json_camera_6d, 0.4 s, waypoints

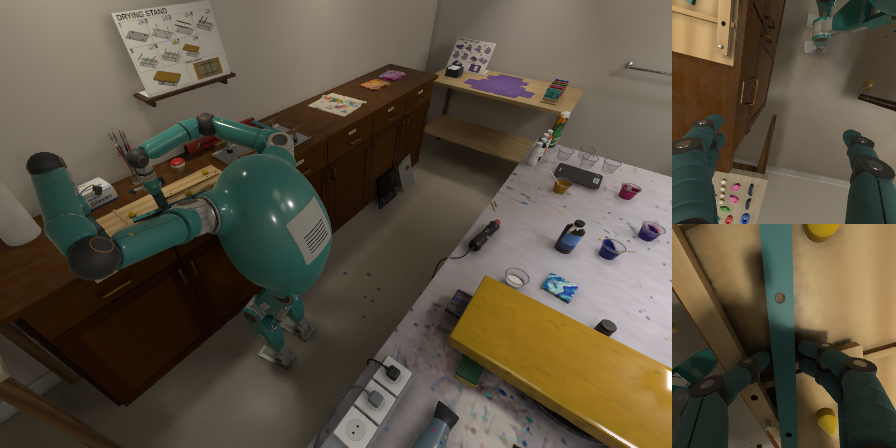R -705 -69 1324, 4 71 70, -58 -56 60, 31, tips 0 -24 145, 12 24 146, -12 24 147. L -711 33 948, -1 74 68, 88 33 -35, 126, tips 0 75 145, 12 -74 146, -12 -74 147. Base. Camera 1007, 0 -74 -67
{"right": {"position": [-0.705, -0.069, 1.324], "rotation": [-0.817, 0.424, -0.390, -0.575, -0.557, 0.599], "gripper": 0.031, "thumb": [0.000, -0.024, 0.145], "index": [0.012, 0.024, 0.146], "middle": [-0.012, 0.024, 0.147]}, "left": {"position": [-0.711, 0.033, 0.948], "rotation": [0.479, -0.589, 0.651, 0.878, 0.332, -0.345], "gripper": 0.126, "thumb": [0.000, 0.075, 0.145], "index": [0.012, -0.074, 0.146], "middle": [-0.012, -0.074, 0.147]}, "base": [0.000, 0.000, 0.000]}

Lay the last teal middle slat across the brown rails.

{"right": {"position": [-0.705, -0.069, 1.324], "rotation": [-0.817, 0.424, -0.391, -0.576, -0.557, 0.598], "gripper": 0.017, "thumb": [0.000, -0.017, 0.145], "index": [0.012, 0.017, 0.146], "middle": [-0.012, 0.018, 0.146]}, "left": {"position": [-0.711, 0.033, 0.948], "rotation": [0.479, -0.589, 0.651, 0.878, 0.332, -0.345], "gripper": 0.126, "thumb": [0.000, 0.075, 0.145], "index": [0.012, -0.074, 0.147], "middle": [-0.012, -0.074, 0.147]}, "base": [0.000, 0.000, 0.000]}
